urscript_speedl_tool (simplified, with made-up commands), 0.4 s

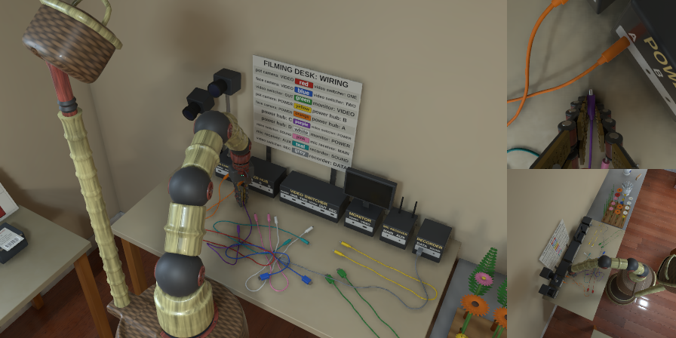R -63 1390 1529, 0 100 0, 92 0 38, 11. Base. Camera 2271, -1 63 78, 100 1 0

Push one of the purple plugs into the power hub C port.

speedl(in_tool([-0.002, 0.021, -0.105, 0.01, 0.00, 0.40]), a=5)
rq_move(255)
set_base([0.000, 0.000, 0.000])
